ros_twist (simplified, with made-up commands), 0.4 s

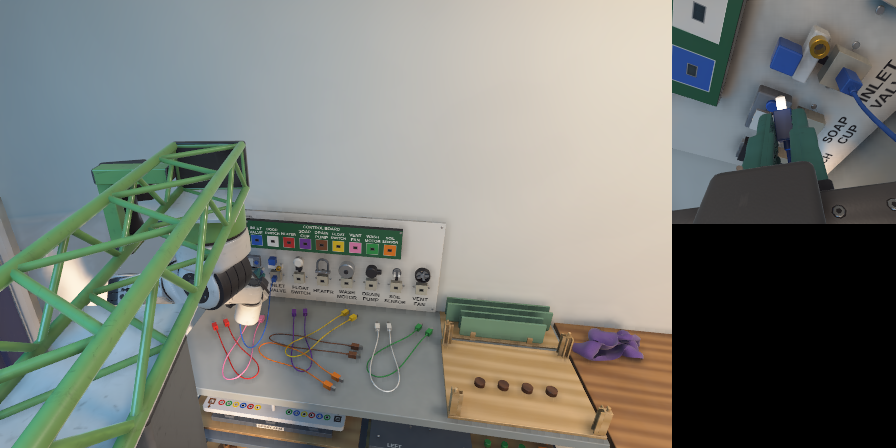R 881 11 158, 100 -2 -5, -5 -55 -83, 15. Base. Camera -387 -212 930, 91 -4 -42, -4 -100 0

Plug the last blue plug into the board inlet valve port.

twist: {linear: {x: -0.014, y: 0.018, z: 0.134}, angular: {x: 0.77, y: -0.02, z: 0.87}}
gripper: {position: 0.000}
cmd_vel: {linear: {x: 0.000, y: 0.000}, angular: {z: 0.000}}
